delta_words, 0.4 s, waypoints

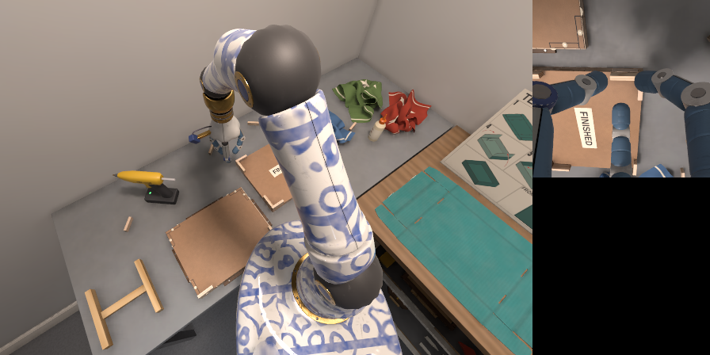R -118 629 447, -2 100 -9, -9 9 99, 28, tips 0 -22 146, 19 11 147, -19 11 147. Base. Head -6 60. Camera 765, 0 87 50, 100 0 0

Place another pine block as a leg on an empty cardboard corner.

R right 43 down 34 away 133 tipaway 5 cw 4 tipleft 5 open 1t500500500i500500500m500500500 B500500500
